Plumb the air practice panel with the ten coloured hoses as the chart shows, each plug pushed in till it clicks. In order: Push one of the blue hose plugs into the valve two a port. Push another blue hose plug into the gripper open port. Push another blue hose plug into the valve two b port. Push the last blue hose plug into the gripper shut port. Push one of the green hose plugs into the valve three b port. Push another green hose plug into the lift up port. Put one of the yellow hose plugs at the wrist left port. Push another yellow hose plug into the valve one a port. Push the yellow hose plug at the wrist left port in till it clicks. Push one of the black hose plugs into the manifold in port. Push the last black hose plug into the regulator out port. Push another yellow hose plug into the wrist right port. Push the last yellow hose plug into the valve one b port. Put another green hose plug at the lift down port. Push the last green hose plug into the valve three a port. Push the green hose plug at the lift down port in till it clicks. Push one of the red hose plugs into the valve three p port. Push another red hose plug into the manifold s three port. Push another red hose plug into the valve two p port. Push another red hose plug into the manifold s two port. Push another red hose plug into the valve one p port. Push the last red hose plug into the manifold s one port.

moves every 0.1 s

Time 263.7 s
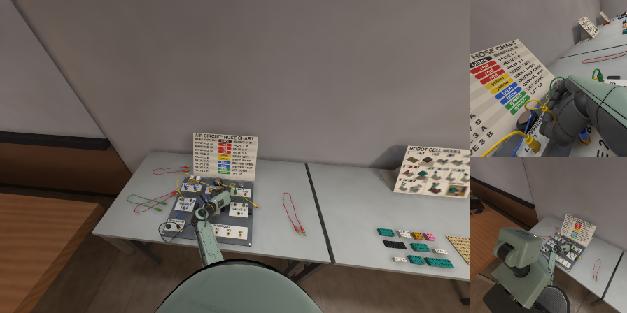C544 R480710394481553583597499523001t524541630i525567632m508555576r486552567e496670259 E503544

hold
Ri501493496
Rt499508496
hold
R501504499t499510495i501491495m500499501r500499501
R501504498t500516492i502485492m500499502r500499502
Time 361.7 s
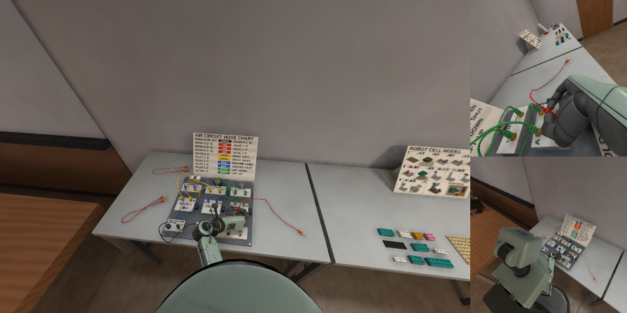C544 R509708361517552584595516472000t521542628i525568631m508554576r487552567e504671241 E503544

Rt501512494i502488493
Rt501514494i503486492
Rt501516492i503485490
Rt502518491i504483489
Rt502519490i503482488
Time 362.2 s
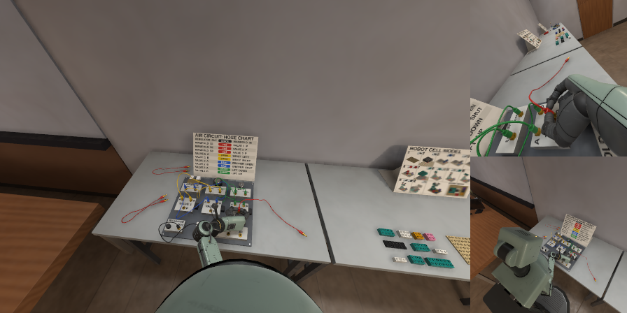C544 R509709360517552584595516471000t520542628i525568631m508554576r487552567e504671241 E503544

Rt502517491i502483489
R500501498i504482488
R499497498t504518490i504481487
R499494498
R500491499t504516492i504483489
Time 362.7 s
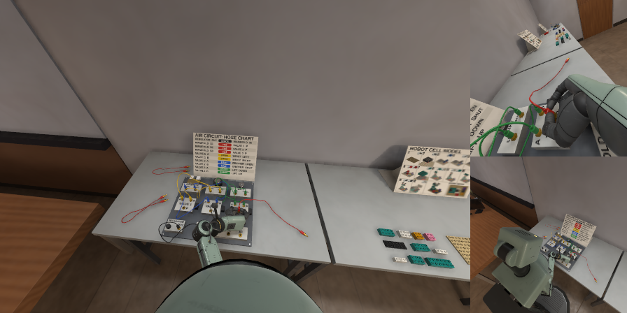C544 R509707360517552584595516472000t519543628i525568631m508554576r487552567e504671241 E503544

R500491500t503512495i502486492m500500499r500501499
R500495501t502507497i502490494
hold
Rr500500501
Rt502508497m500500501
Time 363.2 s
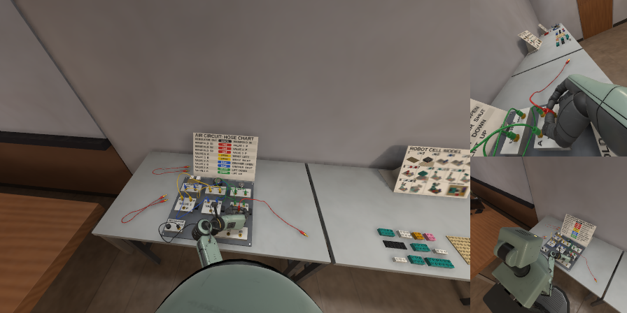C544 R509705360517552584595516471000t519542628i526568631m508554575r487552567e504671241 E503544

hold
hold
hold
hold
R501503502500500501500
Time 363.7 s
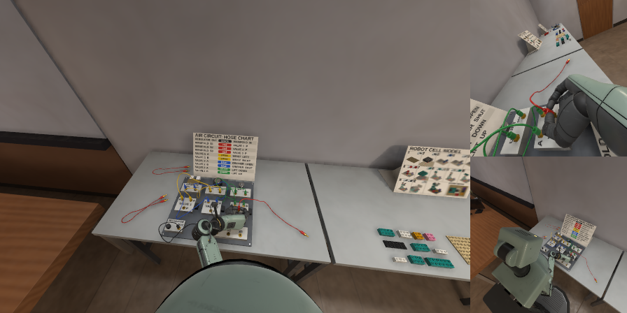C544 R509705360517552584595516472000t519542628i526567631m508554576r487552567e504671241 E503544

R502506503
R501506502
R500505501
R499504500
R500504500
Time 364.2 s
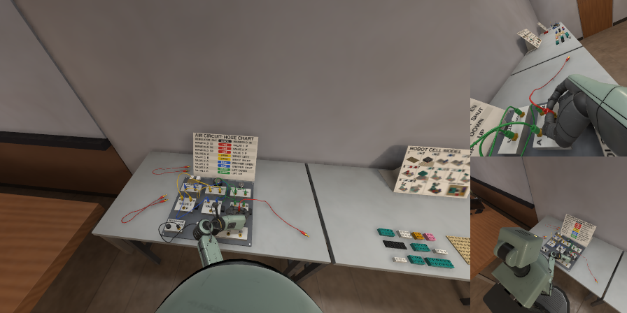C544 R509708361516552584594516471000t519542628i526567631m508554576r487552567e503671241 E503544

R500504500
R500504499
Ri501491495
Rt501509496i501490494
Rt502511495i502488493
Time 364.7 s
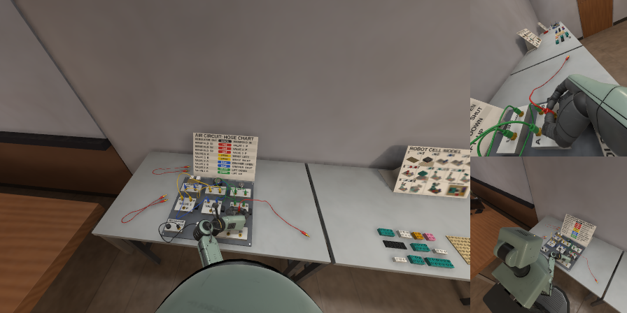C544 R509709361516552584594516472000t520542628i525567631m508554576r487552567e503671242 E503544

Rt502513494i502486492
Rt503515493i502485490
Rt502517492i499485490
Rt503519490i500483488
Ri503482487
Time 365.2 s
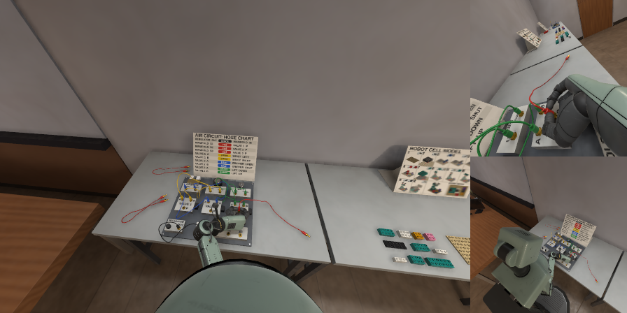C544 R509709361516552584594517472000t520543628i527567631m508554576r487552567e503671242 E503544

hold
hold
hold
hold
hold
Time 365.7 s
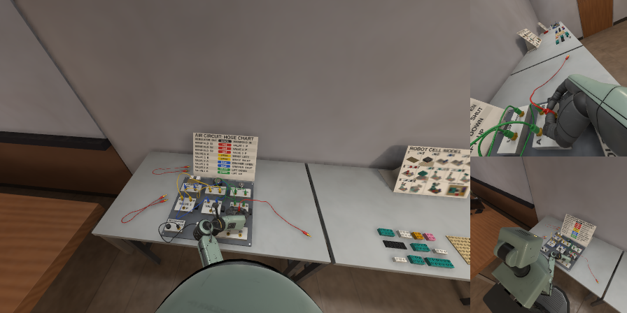C544 R509709361516552584594517472000t518543628i525567631m508554576r487552567e503671242 E503544

hold
Rt505516492i504483488
Rt504513494i503486490
R499502496t504510496i503488492
R499501494t503508496i502490493
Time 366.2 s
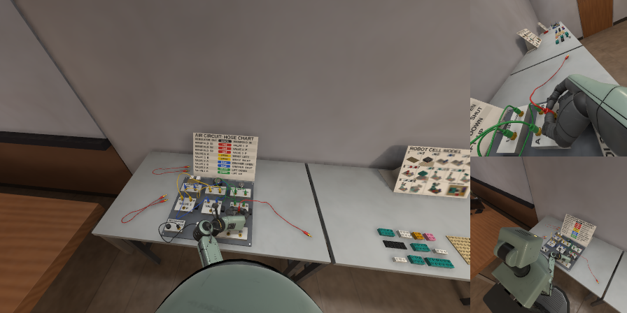C544 R509709361516552584594517472000t520542628i526567631m508554576r487552567e504671241 E503544

R499502493t501507497i500492495
R499502493i499493495
R499503494t500506498
R499503496498500501500
R499502497494500501500i502492496
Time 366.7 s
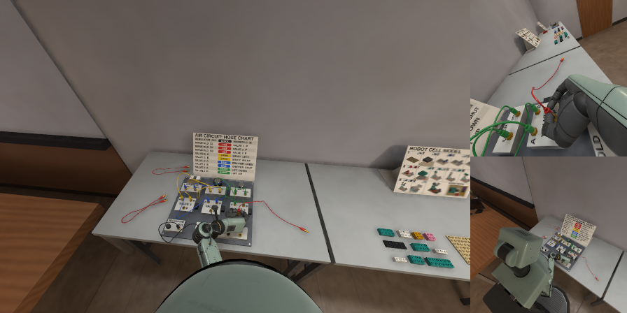C544 R508709358516553583594517471001t520541628i524568631m508554576r487552567e504671240 E503544

R499502498491500502500t501505498
R499501500489500502500i501493496
R500500500488500502500
R500500500489500502500
R499501500490500502500
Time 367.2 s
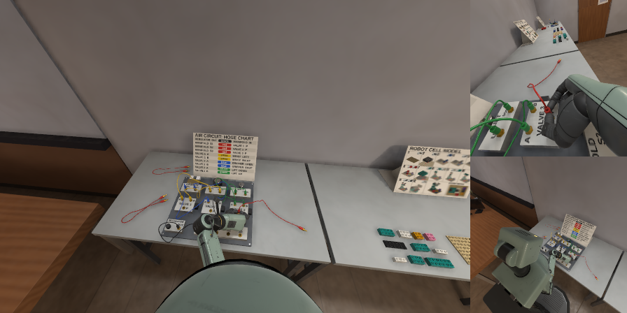C544 R508710357514568572594514468001t520541629i524568631m508554576r487552567e502671244 E503544

R499501500493500501500
hold
hold
hold
hold
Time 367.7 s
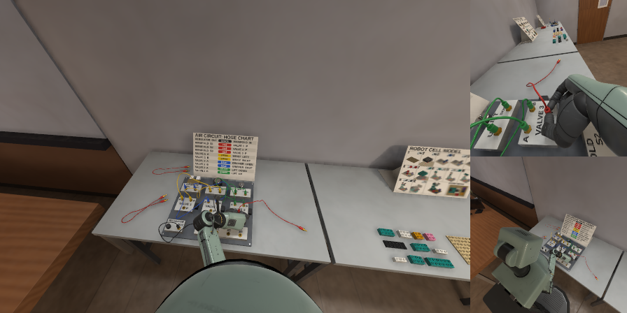C544 R508711357513573567594513468001t520541629i524568631m508554576r487552567e502671246 E503544

hold
R499501500
R499502500t501510496i502489494m500499502r500499502
R499504500t502517492i503483490
R499506500t503520490i504481488m500500501r500499501
R499508500m500500499r500500499
R499508500
R499509500i503481488m500500499
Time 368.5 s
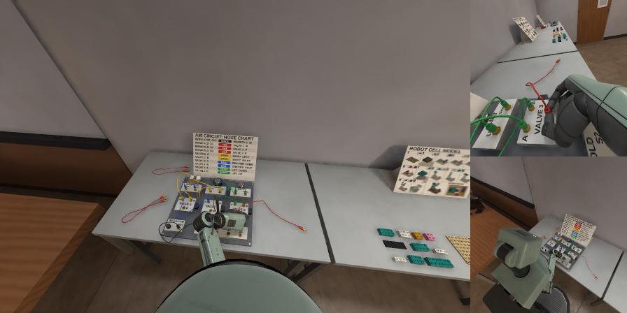C544 R508712357513573568594513468000t520541629i525568631m508554576r487551568e502671246 E503544

R499509501t503520489
R499508500
Rt505521489
hold
hold
hold
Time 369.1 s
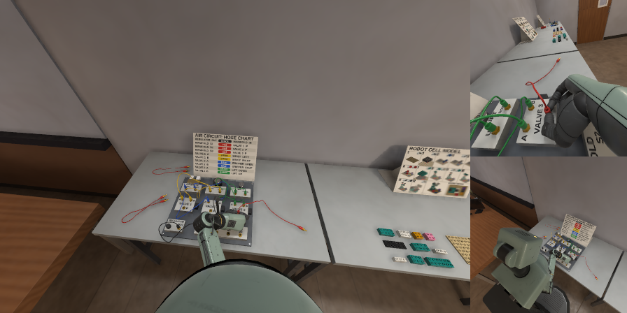C544 R508713357513572568594513468001t520541629i525568631m508554576r487551568e502671246 E503544

R499505500t503511495i502490495
R499503500t499500500i500499500
R499502501t500499500i500501500
R499501500
R500499500t500498500i500501500
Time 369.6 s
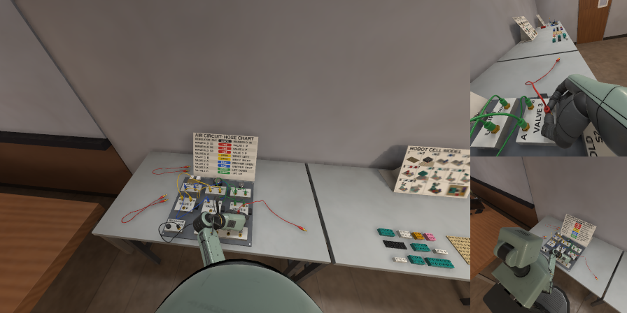C544 R508713357513573567594513468002t520540629i525569631m508554576r487551568e502671246 E503544

R500497498i500501500
R499490493t500495500i499506500m500500501r500500501
R500482488499500500500t501494500i498509499m500499506r500498505
R507476486496497499500t502496500i499507500m500500507r500499506
R515473487493493497500t502499500m500500507r500499506
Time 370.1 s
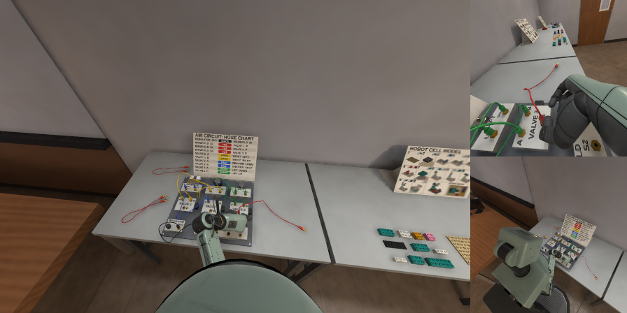C544 R510704351511576564595511471012t521534629i523577631m508553582r487550573e503671242 E503544

R525476491490490495500m500500507r500499506
R531481496487488494500m500499506r500499505
R535487498485487493500r500499504
R536491498485486493500m500500502
R537493498485485493500
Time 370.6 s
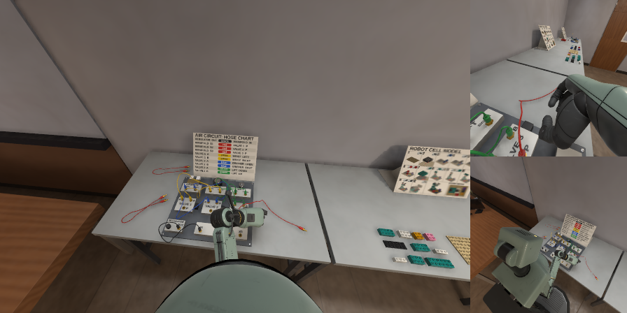C544 R525696348507588547600497492011t522535629i524578631m508552589r487549579e504671238 E503544

R538496498485485493500
R539498499484485492500
R539498500484485492500
R540499499484485492500
R540499499483485492500
